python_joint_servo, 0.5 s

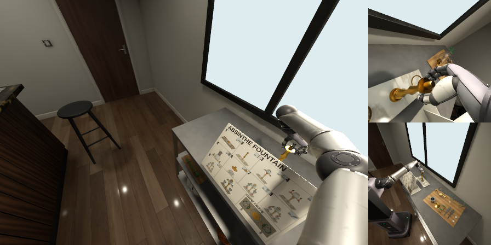R joints 111 48 43 48 90 97 -59, 495 -513 205, 0 0 -100, -64 -77 0, 37, tips 11 13 105, 20 63 105, 4 62 105, -8 34 51. Torso joints 826. Base. Head 0 41. Camera 136 -3 688, 75 0 -66, 0 -100 0
arm.servo_j([1.930, 0.842, 0.752, 0.830, 1.566, 1.690, -1.024])
arm.gripper.move(0.037)
arm.move_thumb(0.011, 0.013, 0.105)
arm.move_index(0.020, 0.063, 0.105)
arm.move_middle(0.004, 0.062, 0.105)
arm.move_ring(-0.008, 0.034, 0.051)
torso.move(0.826)
base.move(0.000, 0.000, 0.000)
head.move(-0.004, 0.714)

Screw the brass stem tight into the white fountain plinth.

arm.servo_j([2.160, 1.119, 0.720, 1.316, 1.241, 1.446, -1.363])
arm.gripper.move(0.048)
arm.move_thumb(0.013, 0.009, 0.104)
arm.move_index(0.020, 0.069, 0.105)
arm.move_middle(0.005, 0.069, 0.105)
arm.move_ring(-0.008, 0.034, 0.055)
base.move(0.000, 0.000, 0.001)
